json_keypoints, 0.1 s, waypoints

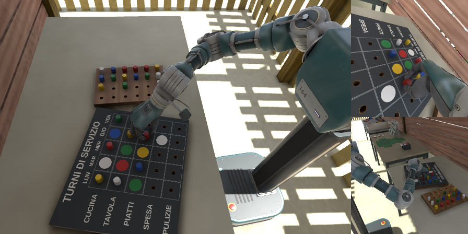R 559 -69 51, 0 1 -100, 95 32 0, 13, tips 15 32 124, 24 59 126, 6 61 125, -10 43 56, -22 42 51. Base. Camera 574 315 715, -16 -55 -82, -98 18 7
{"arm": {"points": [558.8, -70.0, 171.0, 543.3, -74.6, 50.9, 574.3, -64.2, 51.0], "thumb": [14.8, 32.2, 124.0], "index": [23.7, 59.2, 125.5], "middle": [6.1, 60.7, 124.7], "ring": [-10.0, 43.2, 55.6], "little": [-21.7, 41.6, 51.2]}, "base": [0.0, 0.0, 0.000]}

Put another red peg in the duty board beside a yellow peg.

{"arm": {"points": [558.1, -70.2, 166.4, 549.1, -72.6, 46.3, 568.1, -66.2, 46.5], "thumb": [16.8, 44.2, 121.0], "index": [22.2, 51.4, 122.8], "middle": [5.8, 57.4, 123.4], "ring": [-10.0, 42.9, 55.6], "little": [-21.1, 41.1, 51.7]}}
